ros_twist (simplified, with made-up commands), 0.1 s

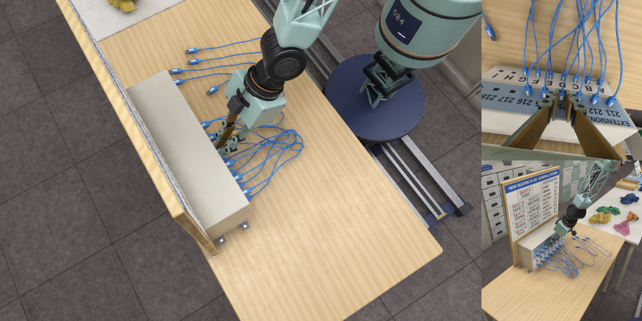R 883 106 158, 49 0 -87, 0 100 0, 15. Camera 1017 462 1093, -15 -30 -94, -86 51 -2

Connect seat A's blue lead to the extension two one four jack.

twist: {linear: {x: -0.041, y: 0.000, z: -0.004}, angular: {x: 0.00, y: 0.00, z: 0.00}}
gripper: {position: 0.000}
